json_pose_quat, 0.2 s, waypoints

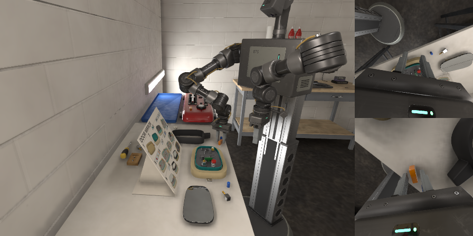R 254 -149 26, 0 0 -100, 41 -91 0, 31. L 368 200 213, 1 0 -100, 95 32 1, 32. Base. Camera 1093 736 625, -47 -81 -35, -86 51 0
{"right": {"position": [0.254, -0.149, 0.026], "rotation": [0.002, 0.978, 0.210, 0.000], "gripper": 0.031}, "left": {"position": [0.368, 0.200, 0.213], "rotation": [0.001, 0.583, 0.812, 0.003], "gripper": 0.032}, "base": [0.000, 0.000, 0.000]}

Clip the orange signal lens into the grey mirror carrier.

{"right": {"gripper": 0.000}}
